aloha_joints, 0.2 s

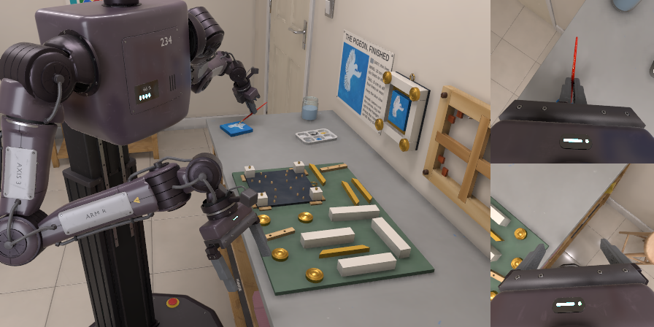R joints 1 24 -37 125 5 -88 39, 440 -94 145, 50 0 -87, 0 -100 0, 110. L joints -41 31 106 45 -57 -38 32, -133 807 60, 11 43 -90, 97 -25 0, 4. Torso joints 760. Base. Camera 792 -640 725, -49 73 -47, 83 56 1
[-0.719, 0.542, 1.852, 0.788, -0.999, -0.658, 0.555, 0.04, 0.012, 0.425, -0.644, 2.187, 0.082, -1.536, 0.676, 1.00, 0.760, 0.000, 0.000, 0.000]

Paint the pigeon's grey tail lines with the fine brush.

[-0.748, 0.603, 1.859, 0.666, -0.966, -0.619, 0.503, 0.06, 0.011, 0.425, -0.643, 2.187, 0.082, -1.535, 0.676, 1.00, 0.760, 0.000, 0.000, 0.000]
